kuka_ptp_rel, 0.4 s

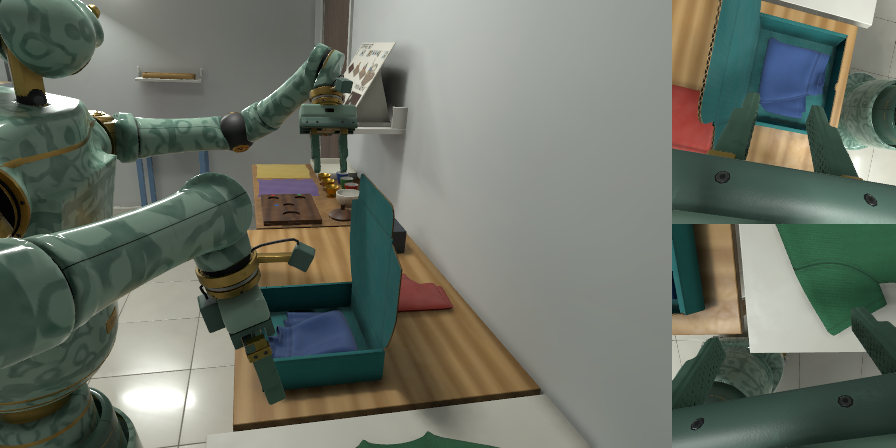R joints 125 71 -111 133 -122 91 -157, 427 -282 200, 25 5 -97, 21 -98 0, 110. L joints 96 25 -50 77 141 -129 11, 571 101 353, 1 -49 -87, -100 -2 0, 42. Torso joints 259. Base. Camera 424 -746 572, 18 91 -37, 98 -17 4

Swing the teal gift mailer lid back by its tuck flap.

L: PTP_REL {A1 1.09, A2 -1.79, A3 1.79, A4 -7.67, A5 -0.37, A6 -0.73, A7 -4.77}
L: GRIP(38.7)
